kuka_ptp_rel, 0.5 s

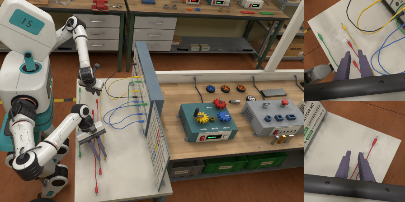R joints 130 77 -116 135 -102 99 -53, 391 -388 139, 33 -34 -88, -92 -32 -22, 22. L joints 131 -1 -112 100 -62 90 -29, 383 49 152, 18 42 -89, 91 -42 -1, 22. Torso joints 318. Base. Camera 353 -1101 1204, 23 69 -68, 97 -19 13

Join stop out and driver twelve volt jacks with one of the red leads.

R: PTP_REL {A1 -6.02, A2 0.91, A3 -6.82, A4 -8.28, A5 -7.61, A6 6.72, A7 2.33}
L: PTP_REL {A1 -9.28, A2 -12.60, A3 -4.60, A4 -12.31, A5 3.61, A6 4.24, A7 17.92}
